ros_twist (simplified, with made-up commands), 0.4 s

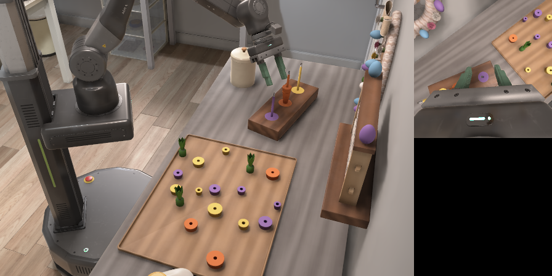R 643 -191 206, 25 -51 -82, -90 -44 0, 52. Base. Camera 229 -1293 934, 13 76 -64, 98 -18 -1

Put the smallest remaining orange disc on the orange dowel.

twist: {linear: {x: -0.159, y: -0.176, z: -0.056}, angular: {x: -0.01, y: 0.01, z: -0.62}}
gripper: {position: 0.052}
cmd_vel: {linear: {x: 0.000, y: 0.000}, angular: {z: 0.000}}
